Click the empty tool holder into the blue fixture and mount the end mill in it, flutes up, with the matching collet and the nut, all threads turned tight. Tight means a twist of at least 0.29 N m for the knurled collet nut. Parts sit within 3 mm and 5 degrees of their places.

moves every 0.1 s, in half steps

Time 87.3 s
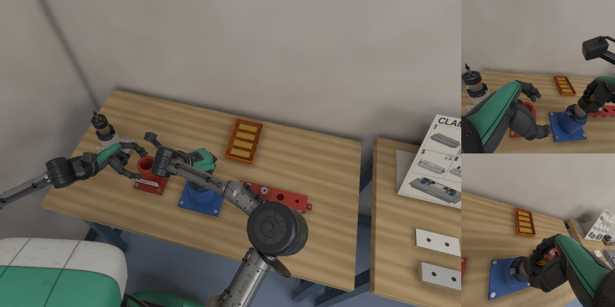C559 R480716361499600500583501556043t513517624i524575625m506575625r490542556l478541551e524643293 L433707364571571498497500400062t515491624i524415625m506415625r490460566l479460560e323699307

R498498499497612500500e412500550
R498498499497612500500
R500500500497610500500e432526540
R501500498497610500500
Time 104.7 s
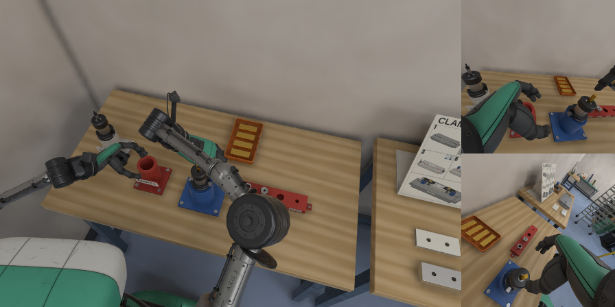C559 R486696360499599513599503489068t515505624i524588625m506588625r490540566l479539559e515638295 L433708364571571498496500400062t515491624i524415625m506415625r490460566l479460560e323699306

R542494477523474503500
R542494477523474503500
R542494477520474503500
R542494480520474503500
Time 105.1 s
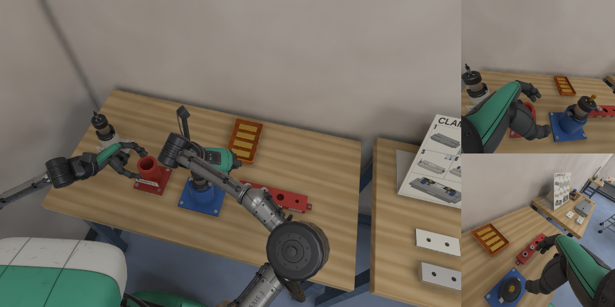C559 R495695355492596527599506509068t515505624i524588625m506588625r490540566l479539559e532638283 L433707364571571498496500400062t515491624i524415625m506415625r490460566l479460560e323699307

R542496480522472502500
R543494478522472502500e566522424
R543494478520474503500e562528419
R543496478522474505500
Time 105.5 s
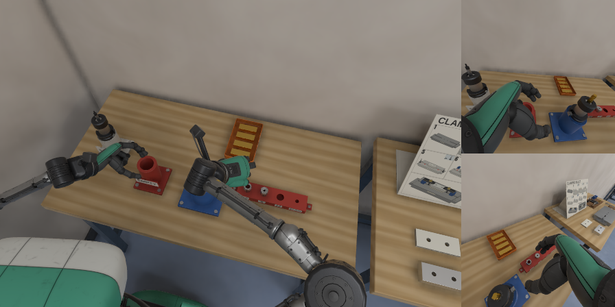C559 R503694352482590540595505530068t515505624i524588625m506588625r490540566l479539559e546642267 L433707364571571498496500400062t515491624i524415625m506415625r490460566l479460560e323699306

R543498478523474503500
R542496480522476502500
R537496483517478501500 L500498500
R526498487513484500500
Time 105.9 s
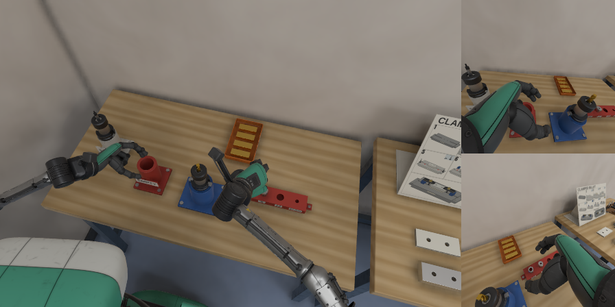C559 R511693348473583548588502547068t515505624i524588625m506588625r490540566l479539559e557655249 L433707364571571498496500400062t515491624i524415625m506415625r490460566l479460560e323699307

R515498491509490502500
R508498496
hold
hold
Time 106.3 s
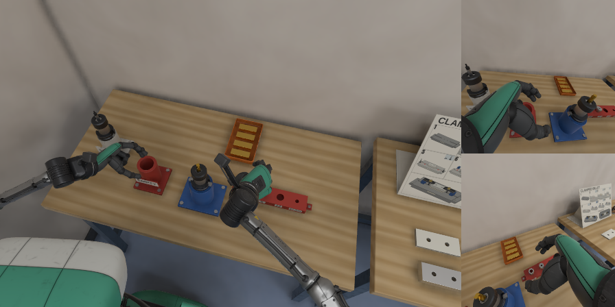C559 R512693347470582549586501550068t515505624i524588625m506588625r490540566l479539559e558659244 L433707364571571498497500400062t515491624i524415625m506415625r490460566l479460560e323699307

hold
hold
hold
hold
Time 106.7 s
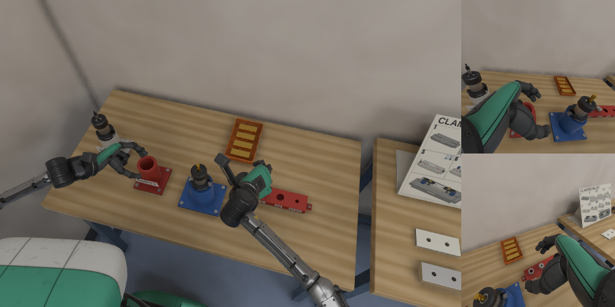C559 R512693347470582549587501550068t515505624i524588625m506588625r490540566l479539559e558659245 L433707364571571498496500400062t515491624i524415625m506415625r490460566l479460560e324699307

hold
hold
hold
hold
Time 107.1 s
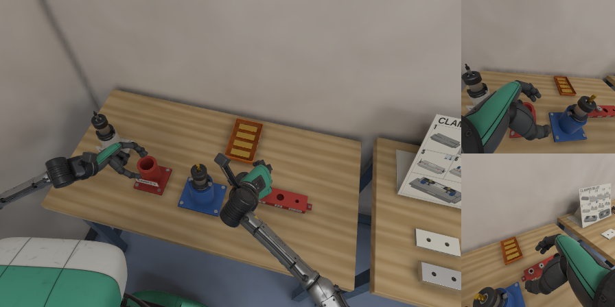C559 R512693347470582549587501550068t515505624i524588625m506588625r490540566l479539559e558659245 L433707364571571498496500400062t515491624i524415625m506415625r490460566l479460560e324699307

done
